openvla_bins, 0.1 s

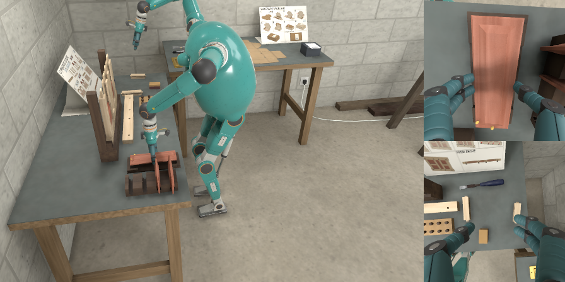R -473 -594 2039, -31 81 49, -17 -56 81, 68, tips 0 -43 145, 12 42 146, -12 42 146. L -262 69 1475, 0 82 57, 19 56 -80, 64, tips 0 40 145, 12 -40 146, -12 -40 146. Base. Camera 1703, 1 -82 -57

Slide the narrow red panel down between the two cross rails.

128 128 128 128 128 128 137 128 128 128 128 128 128 128 128 128 127 115 123 127 134 134 98 128 128 128 128 128 128 128 128 128 128 128 128
